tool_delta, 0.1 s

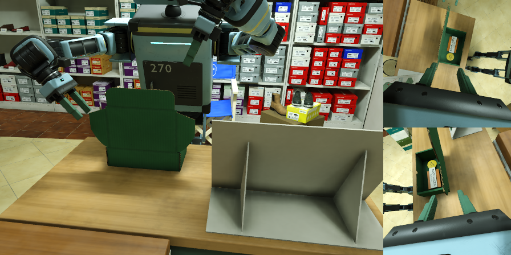R -326 310 885, 64 77 -6, -11 2 -99, 50. L -4 144 877, -41 91 7, 13 -2 99, 50. Base. Camera 494, 1 37 93, 100 -2 0

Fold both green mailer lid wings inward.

R501501500500500500500 L459487545500511499500 B500500500
